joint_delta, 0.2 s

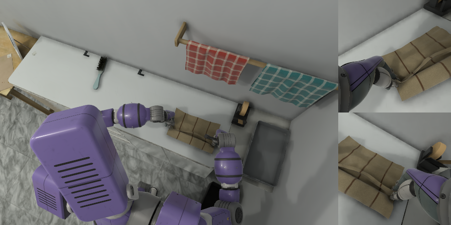R joints 35 34 -22 98 37 -83 28, 440 -219 816, -37 14 -92, 93 -1 -38, 0, tips 15 42 126, 22 53 126, 4 48 126, -13 47 122. L joints 69 29 -77 95 44 -73 68, 443 32 816, -37 -13 -92, -93 1 37, 0, tips 14 -43 125, 23 -50 126, 4 -48 125, -12 -46 122. Torso joints 485. Base. Camera 144 -190 1965, 30 21 -93, 39 -92 -8

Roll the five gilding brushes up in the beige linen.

R497502502503500504500501t502519493i498487495m501494497 L498502500503494503502500t503483494i497511496m500504498r500499500 B500500500
